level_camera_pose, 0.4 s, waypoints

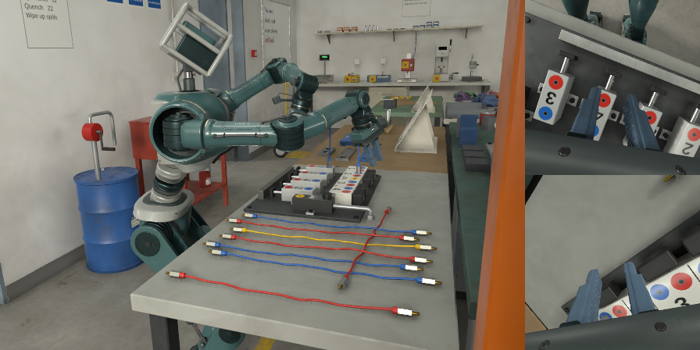R 356 339 1414, 33 94 8, -70 30 -64, 28. L 83 295 1506, -29 96 0, 21 7 97, 28. Base. Camera 469, -1 26 97, 100 3 0
R589585604533594508430530436028 L521574627471596500521507597028 B500500500

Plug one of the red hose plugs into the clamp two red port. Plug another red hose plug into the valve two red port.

R594588594553584494461519410028 L501573603429570505511505599028
